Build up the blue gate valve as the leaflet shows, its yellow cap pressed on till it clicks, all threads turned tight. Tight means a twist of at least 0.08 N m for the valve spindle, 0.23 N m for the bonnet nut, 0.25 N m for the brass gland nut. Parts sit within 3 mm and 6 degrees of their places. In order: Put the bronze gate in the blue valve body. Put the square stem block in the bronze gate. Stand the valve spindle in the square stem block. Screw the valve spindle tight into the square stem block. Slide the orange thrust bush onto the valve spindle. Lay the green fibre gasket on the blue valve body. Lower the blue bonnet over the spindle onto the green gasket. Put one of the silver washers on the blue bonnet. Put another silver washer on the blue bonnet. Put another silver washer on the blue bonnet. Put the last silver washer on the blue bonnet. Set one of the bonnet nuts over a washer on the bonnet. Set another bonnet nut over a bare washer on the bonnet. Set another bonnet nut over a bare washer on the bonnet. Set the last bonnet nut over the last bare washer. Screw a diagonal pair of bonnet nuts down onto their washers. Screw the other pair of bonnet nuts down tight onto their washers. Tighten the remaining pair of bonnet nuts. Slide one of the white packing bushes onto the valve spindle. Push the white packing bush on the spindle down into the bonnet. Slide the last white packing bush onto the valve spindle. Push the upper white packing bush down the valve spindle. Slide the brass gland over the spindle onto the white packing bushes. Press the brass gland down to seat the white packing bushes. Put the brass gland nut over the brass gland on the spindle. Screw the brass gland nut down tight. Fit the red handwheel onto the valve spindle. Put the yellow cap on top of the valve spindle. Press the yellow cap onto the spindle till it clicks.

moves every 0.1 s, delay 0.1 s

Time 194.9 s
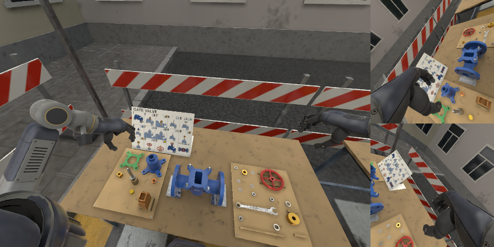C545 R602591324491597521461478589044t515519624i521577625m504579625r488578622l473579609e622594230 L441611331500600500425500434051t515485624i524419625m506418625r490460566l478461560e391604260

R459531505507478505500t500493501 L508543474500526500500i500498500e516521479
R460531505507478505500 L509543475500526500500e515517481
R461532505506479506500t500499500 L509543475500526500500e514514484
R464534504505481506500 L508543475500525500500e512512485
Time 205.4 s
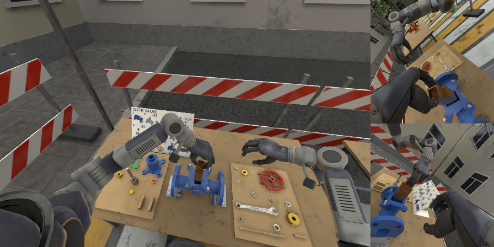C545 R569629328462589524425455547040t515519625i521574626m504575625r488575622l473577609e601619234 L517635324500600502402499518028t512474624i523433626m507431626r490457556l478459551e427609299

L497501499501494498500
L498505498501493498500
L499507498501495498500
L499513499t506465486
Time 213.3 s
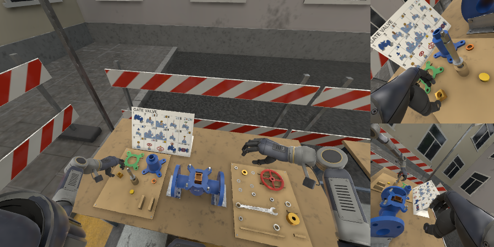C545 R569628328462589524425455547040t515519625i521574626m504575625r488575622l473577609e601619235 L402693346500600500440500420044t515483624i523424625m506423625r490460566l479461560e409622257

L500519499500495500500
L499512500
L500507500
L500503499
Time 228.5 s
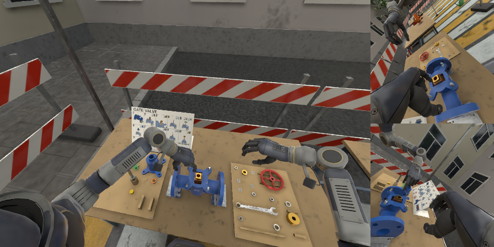C545 R569628328461589524425454547040t515519625i521574626m504575625r488575622l473577609e601619235 L498652328500600500400500506041t515490625i515412626m506456574r490460566l479461560e416617282

L449505505500496501500t500491500i500511500e484501476
L450505506500495501500t500501500i500502500e485499478
L449505506500495500500t501493499i501508499m500500499r500500498l500499499
L449505505500495500500t500500499i500502499m500500501r499500500l500499500
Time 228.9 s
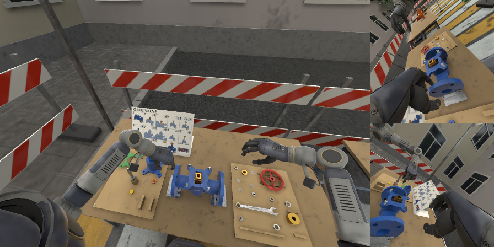C545 R569628328461589524425454547040t515519625i521574626m504575625r488575622l473577609e601619235 L475655330500600500400500498024t515480625i515424626m506456574r490460566l479461560e409618270

L449505505500495500500t500492498i500510498m500500499r500500499l500500499
L449504506500495501500t500501500i499501500m500500501r500500501l500500501
L449505506500495501500t500495500i500504500m500500499r501500500l501500500e488492492
L451505505500496500500t500503501i500497501m500500501r500500501e487491494
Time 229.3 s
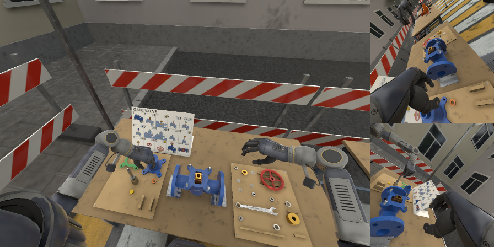C545 R569628328462589524425454547040t515519625i521574626m504575625r488575622l473577609e601619235 L455657333501600500400501491017t515475623i516431624m506456574r490460565l478461559e405618262

L454504505500496500500i500499501e490492497
L462503504500496501500e493493499
L471502503500497501500t500501500
L483501501
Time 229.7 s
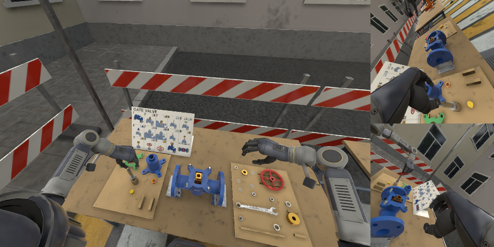C545 R569628328462589524425455547040t515519625i521574626m504575625r488575622l473577609e601619235 L432659336500600500401500484020t515477624i515429626m506456574r490460566l479461559e400614259

L493500500500499500500
L498500499
hold
hold
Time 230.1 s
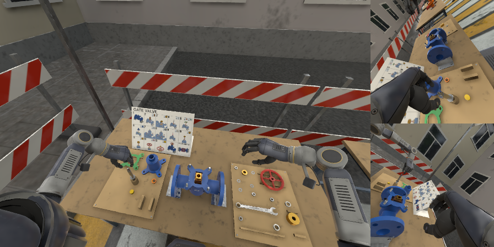C545 R569628328462589524425455547040t515519625i521574626m504575625r488575622l473577609e601619235 L427660336500600500402500482020t515478624i515429626m506456574r490460566l479461559e399613259

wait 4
L501499499
hold
L501500499
hold
hold
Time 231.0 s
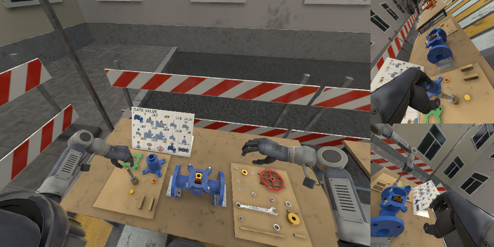C545 R569628328462589524425455547040t515519625i521574626m504575625r488575622l473577609e601619235 L428660336500600500402500482020t515478624i515429626m506456574r490460566l479461559e399614259

L499509499
L499518499
L500521499
L500519499
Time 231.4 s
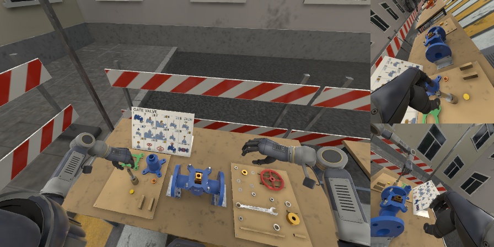C545 R569628328462589524425455547040t515519625i521574626m504575625r488575622l473577609e601619235 L428665336500600500402500482020t515478624i515429626m506456574r490460566l479461559e401615259

L500515500
L501511499
L500506499
L500503499
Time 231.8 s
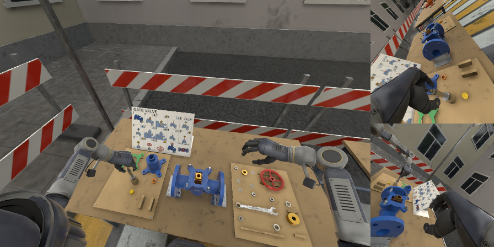C545 R569628328462589524425455547040t515519625i521574626m504575625r488575622l473577609e601619235 L428671336500600500402500482020t515478624i515429626m506456574r490460566l479461559e403616259

L500501499
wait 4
Lt500495500i500506500
hold
Li500507499
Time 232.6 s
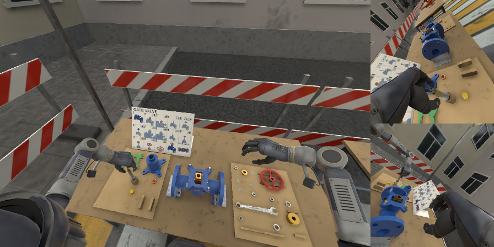C545 R569628328462589524425455547040t515519625i521574626m504575625r488575622l473577609e601619235 L428672336500600500402500482018t515477624i515430626m506456574r490460566l479461559e403617259

Lt500496500i500507499
Lt500496500
Lt500496500i500504500
Lt500496500i500504500
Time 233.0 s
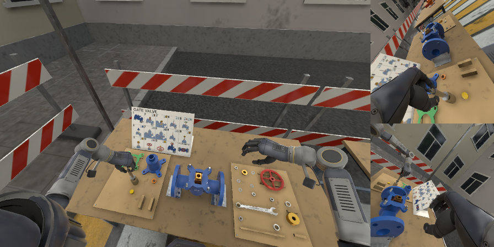C545 R569628328462589524425455547040t515519625i521574626m504575625r488575622l473577609e601619235 L428672336500600500402500482008t515471624i516439625m506456574r490460566l479461559e403617259

Lt500496500
Lt500499500i500501500
Lt500492497i501507497m500500499r500500499l500500499
Lt501485495i502515494m500500497r500500497l500500497
